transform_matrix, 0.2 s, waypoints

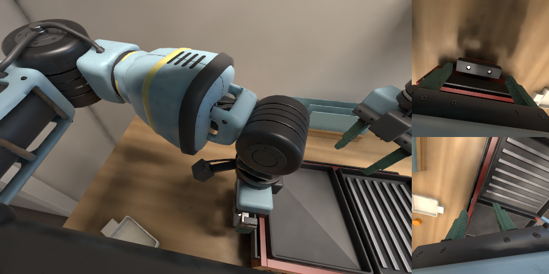R 427 -246 159, -2 7 -100, -84 -54 -2, 53. L 337 -41 77, 1 0 -100, 100 2 1, 110. Base. Head 10 50. Camera 198 13 432, 63 11 -77, 17 -98 0
right matrix: 0.543 -0.840 -0.018 0.427 -0.837 -0.543 0.070 -0.246 -0.069 -0.023 -0.997 0.159; gripper: 0.053
left matrix: -0.015 1.000 0.010 0.337 1.000 0.015 0.002 -0.041 0.002 0.010 -1.000 0.077; gripper: 0.110
base: 0.000 0.000 0.000
head: 0.175 0.876

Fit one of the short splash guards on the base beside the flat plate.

right matrix: 0.420 -0.907 -0.021 0.470 -0.901 -0.419 0.113 -0.259 -0.112 -0.029 -0.993 0.142; gripper: 0.022
left matrix: -0.024 1.000 0.007 0.358 1.000 0.024 0.008 -0.031 0.008 0.007 -1.000 0.103
